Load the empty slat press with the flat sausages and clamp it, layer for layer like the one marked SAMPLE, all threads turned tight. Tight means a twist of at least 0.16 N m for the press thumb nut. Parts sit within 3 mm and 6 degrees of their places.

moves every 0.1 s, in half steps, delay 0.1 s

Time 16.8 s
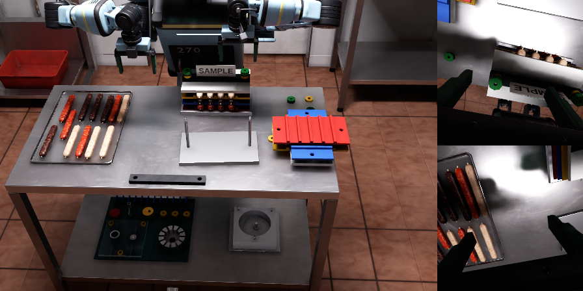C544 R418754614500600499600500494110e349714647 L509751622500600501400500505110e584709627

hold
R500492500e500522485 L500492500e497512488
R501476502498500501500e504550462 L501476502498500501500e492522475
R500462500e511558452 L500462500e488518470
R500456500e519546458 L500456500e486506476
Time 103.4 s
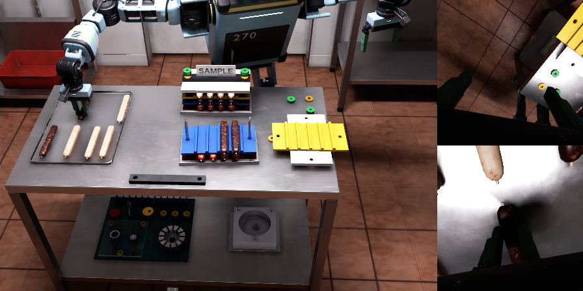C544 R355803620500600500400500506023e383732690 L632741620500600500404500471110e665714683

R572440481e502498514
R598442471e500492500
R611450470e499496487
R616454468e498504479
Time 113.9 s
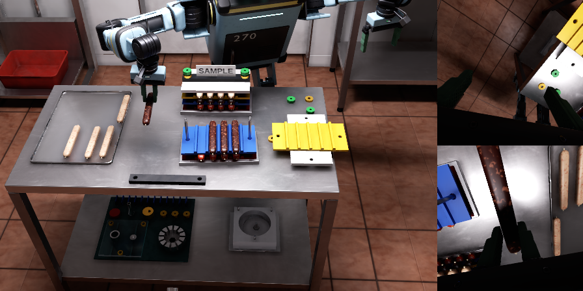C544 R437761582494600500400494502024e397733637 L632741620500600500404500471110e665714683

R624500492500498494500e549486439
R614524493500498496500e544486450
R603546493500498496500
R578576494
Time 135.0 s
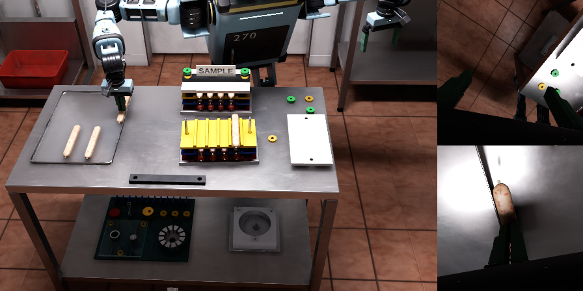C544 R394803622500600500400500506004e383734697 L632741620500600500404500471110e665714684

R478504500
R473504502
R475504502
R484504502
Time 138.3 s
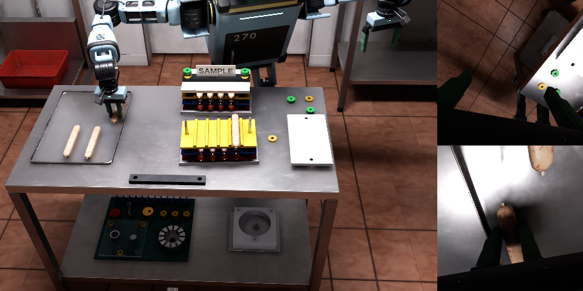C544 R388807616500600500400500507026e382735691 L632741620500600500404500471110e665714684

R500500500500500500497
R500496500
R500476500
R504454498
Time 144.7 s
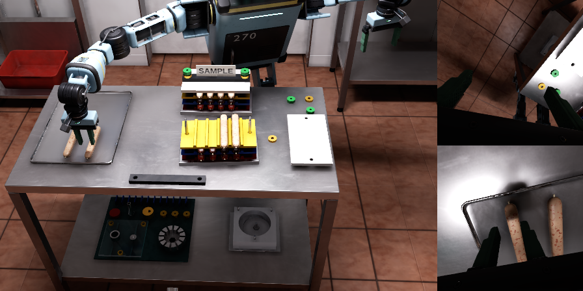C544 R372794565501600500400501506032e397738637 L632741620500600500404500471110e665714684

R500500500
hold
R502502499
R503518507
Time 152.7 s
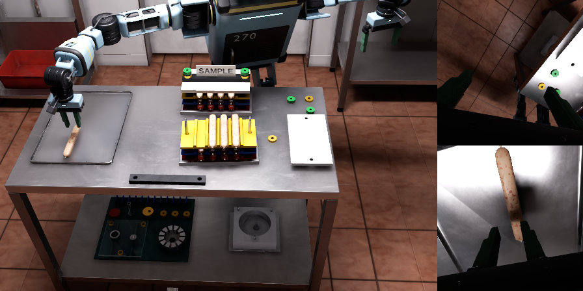C544 R355794589501600500400501505032e386736659 L632741620500600500404500471110e665714684

hold
hold
hold
hold
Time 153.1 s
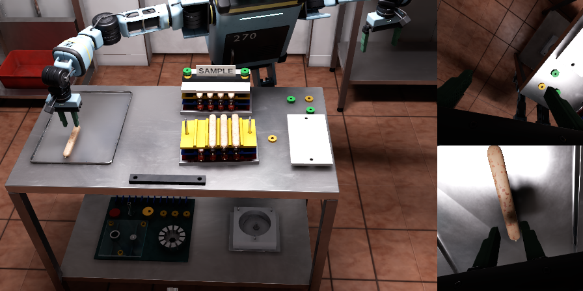C544 R353794590500600500400500506032e386736659 L632741620500600500404500471110e665714683

R500518506500502500500
R502538514
R500544515
R500540511500500500497
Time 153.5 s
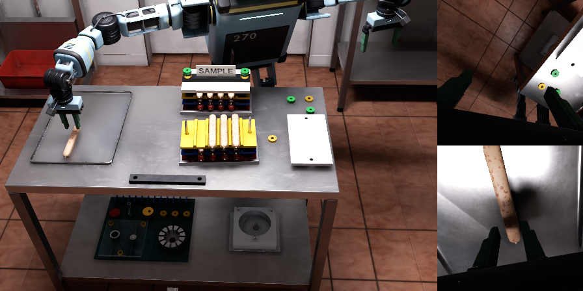C544 R353800592500600500400500506032e386736661 L632741620500600500404500471110e665714683

R500534506
R502528504500500500497
R501518502
R500508500500500500497
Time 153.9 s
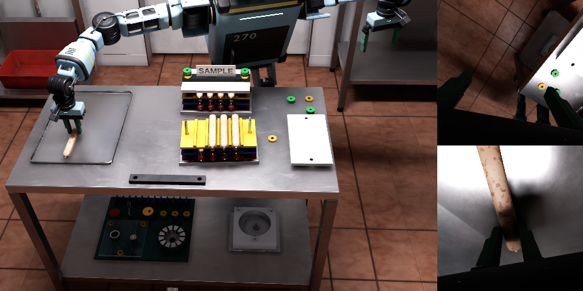C544 R354806593500600500400500506026e386736661 L632741620500600500404500471110e665714683

hold
R499502498500500500497
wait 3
R500498500
R500478500
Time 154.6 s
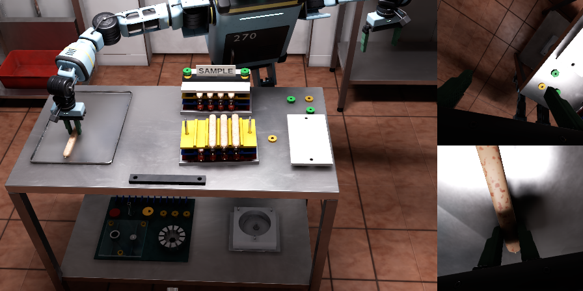C544 R354806593500600500400500507023e386737661 L632741620500600500404500471110e665714683

R506454498
R533440495
R564438493
R591440489
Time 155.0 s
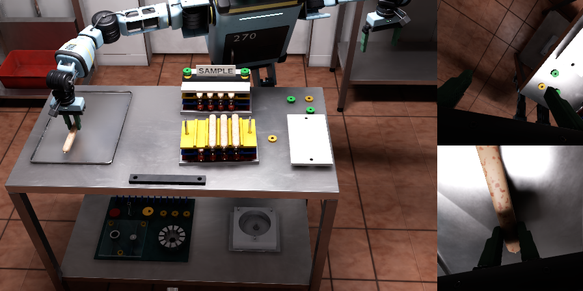C544 R358797592500600500400500506023e385734665 L632741620500600500404500471110e665714683

R605442487
R611446487500498500500
R614446488
R614448488
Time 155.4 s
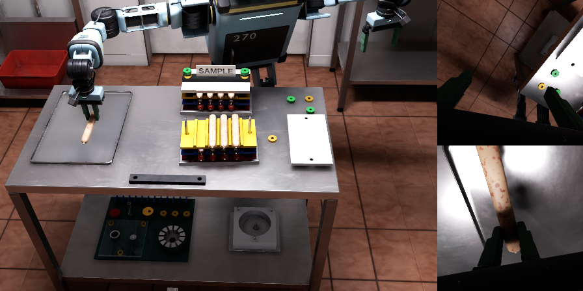C544 R381784590499600500400499506023e384733666 L632741620500600500404500471110e665714683

R616450487
R616454487499498498500
R618454487
R618454488502498499500e517500446
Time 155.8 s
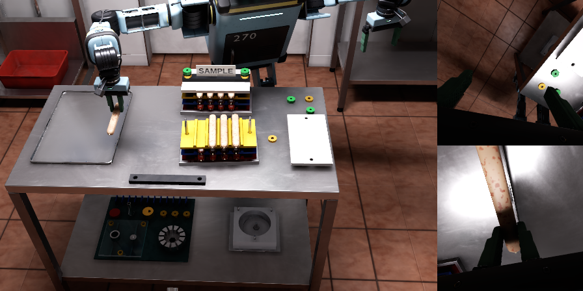C544 R405774587500600499400500505023e386734659 L632741620500600500404500471110e665714683

R618456488502496499500e522494437
R617460489e526488436
R618464488
R620466488500498500500
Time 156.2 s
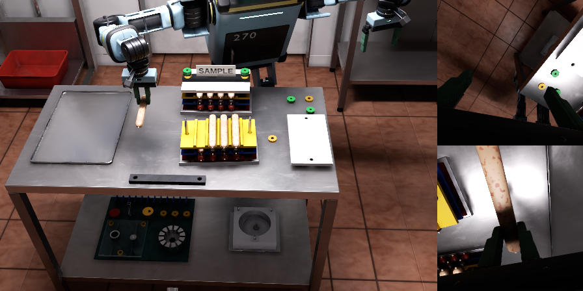C544 R431765585500600500400500503023e393732645 L632741620500600500404500471110e665714683

R622476487
R622494487499498498500
R619512486499498498500
R605542483e552508442
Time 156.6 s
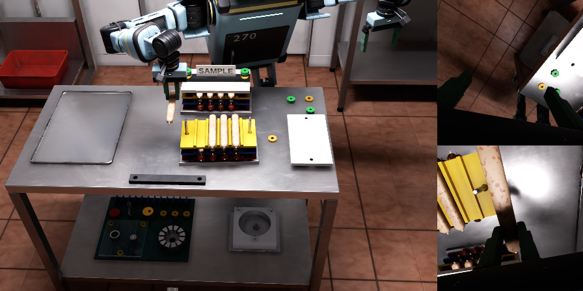C544 R457761582500600500400500502023e404731629 L632741620500600500404500471110e665714683

R584568483500498500500e543512457
R554572484e528520473
R529558491
R511536495
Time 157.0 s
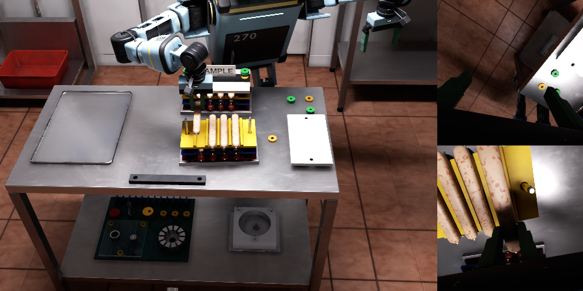C544 R473774578499600500400499501023e412734621 L632741620500600500404500471110e665714684

hold
hold
hold
R500518500 L485518480501510493466
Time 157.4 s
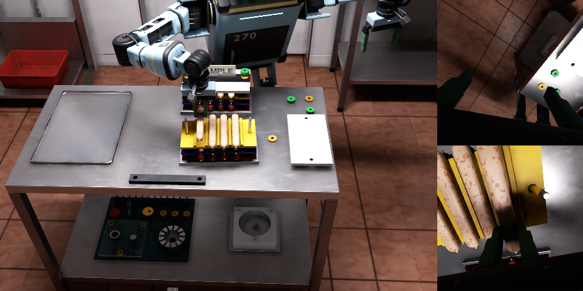C544 R474777578500600500400500501023e412735621 L632741620500600500404500471110e665714684

R501536502 L472538464503524486500e480486461
R500542500 L476554462503548471500e476484458
R500532500 L491556471500568459500e482494466
R501518502 L498558475496578452500e489508474
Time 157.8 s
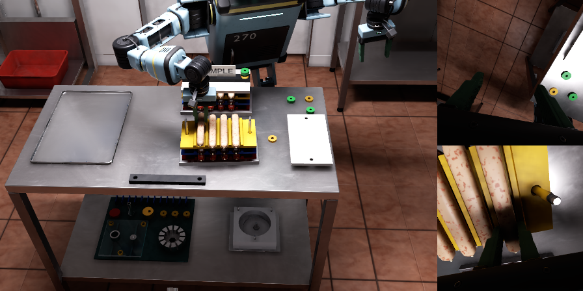C544 R474785578500600500400500501023e411738622 L628751613520598498402520504076e661712675

R501506502499500498505 L499552470489578453500e496512484
R500500500 L489548463481580454500e499514492
R500494500 L477544455476580458500e504514500
R500472500 L461542453470578463500
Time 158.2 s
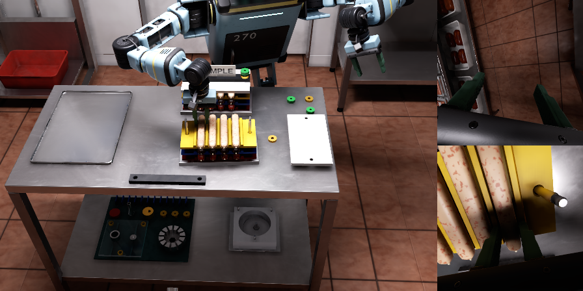C544 R474785578501600500400501501028e411738622 L626762605543584468433553551076e661715673

R499442498 L446536453463578468500
R493428503 L430536460458580472500
R483424507501502502500 L417536467457578479500
R474428511501506502500 L411534484456574488500e519552525
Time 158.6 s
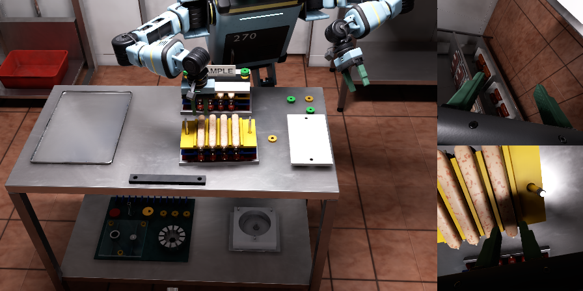C544 R473771579500600500400500501028e411734622 L611770596526561425480580557076e663723675

R470430512500508500500 L413534499457570494500e523556536
R474444511500506500500 L424534514459564500500e525570550
R480462508500504500500 L438538528465558504500e527578567
R485474506e491480510 L450538536468552507500e521576572
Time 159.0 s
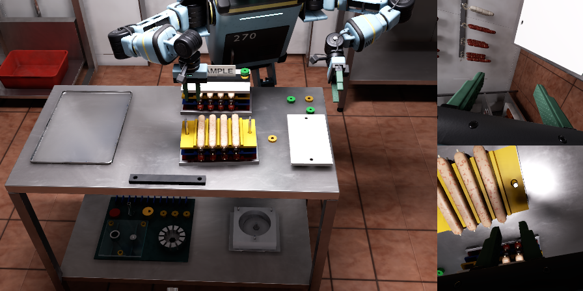C544 R467759581501600499400501506028e408729625 L594777599486535407505594535076e668737684

R489484505e494482507 L457544537474542506500e513566557
L465544536483530505500
L478534524491516504500
L490516508496506502500
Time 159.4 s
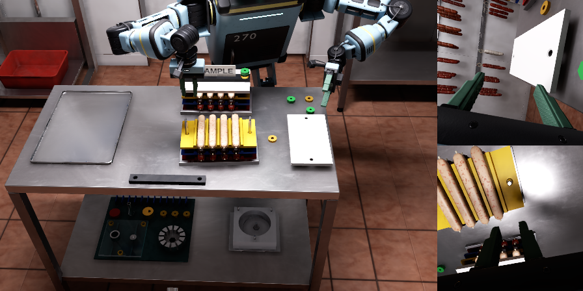C544 R466757582501600500400501506028e407727626 L586786606463521410508598520076e669748692

hold
hold
L502500499
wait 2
L502500499
hold
L501500497
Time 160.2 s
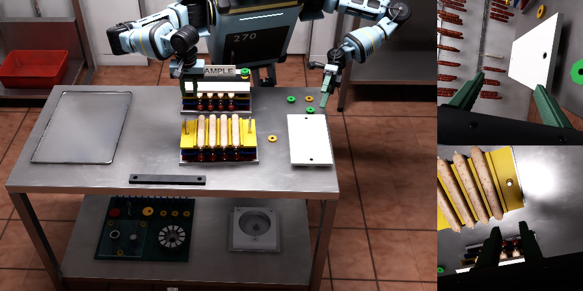C544 R466757582500600500400500506028e407727626 L586786606462521410508598519076e669749693

hold
hold
L498524501
L496548502
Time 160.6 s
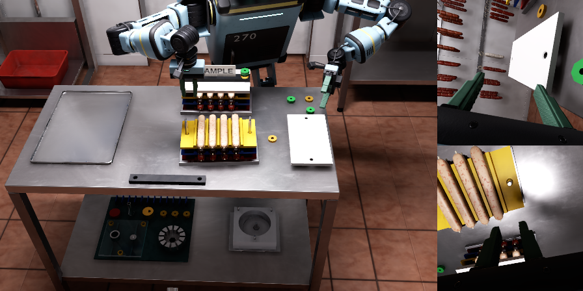C544 R466757582500600500400500506028e407727626 L586788606462521410508598519076e669750692

L493552494501502502500
L488542486
L485528474
L484516466e483510459
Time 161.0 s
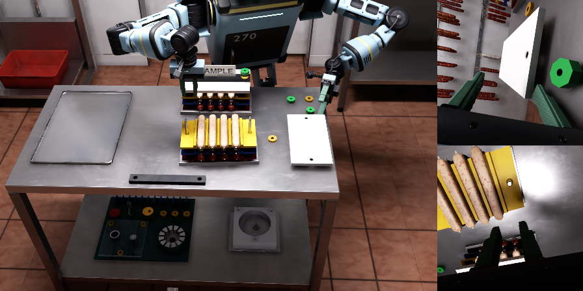C544 R466757582500600500400500506028e407727626 L584797603461521410508598519076e666755688

L485508463
L487506469
R500500500 L492504481
L498500494500500500460
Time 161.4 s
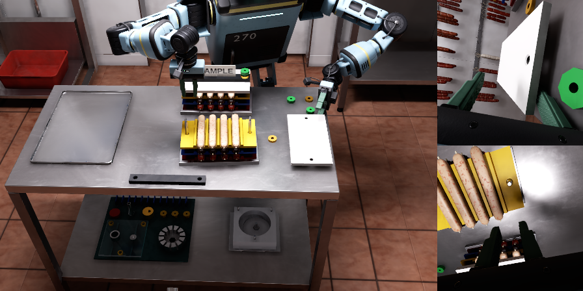C544 R466757582500600500400500506028e407727626 L581799597461521410508598519076e664757681

L500498500498500501460
L500496500496500502460
L499494498494500502460
L500492500494500502461
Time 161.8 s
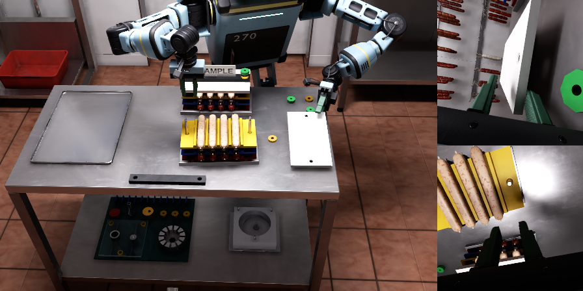C544 R466757582500600500400500506028e407727626 L581798597461518410507598517025e664757681

L500494500496500502500
L500494500496500502500
L500488500492500501500
L500480500486500503500
